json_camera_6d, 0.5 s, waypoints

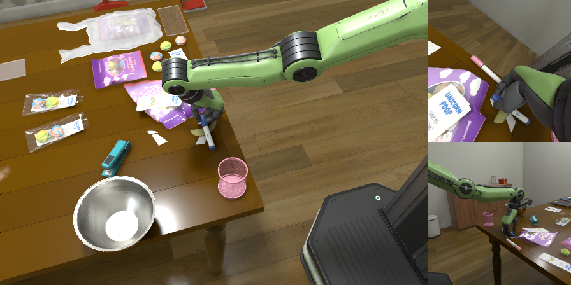R -31 -70 1067, -18 59 79, 92 -19 34, 10, tips 15 35 124, 23 60 125, 6 59 124, -10 42 56. Camera 844, -1 -59 -81
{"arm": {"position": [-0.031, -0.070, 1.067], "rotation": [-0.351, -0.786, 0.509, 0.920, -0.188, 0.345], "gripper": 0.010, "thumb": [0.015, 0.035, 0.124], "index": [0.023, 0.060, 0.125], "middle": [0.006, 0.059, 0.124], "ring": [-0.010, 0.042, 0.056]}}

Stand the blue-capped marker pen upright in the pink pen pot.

{"arm": {"position": [-0.042, -0.082, 1.036], "rotation": [-0.582, -0.782, 0.222, 0.601, -0.230, 0.766], "gripper": 0.000, "thumb": [0.017, 0.054, 0.117], "index": [0.022, 0.050, 0.121], "middle": [0.006, 0.051, 0.121], "ring": [-0.010, 0.042, 0.056]}}
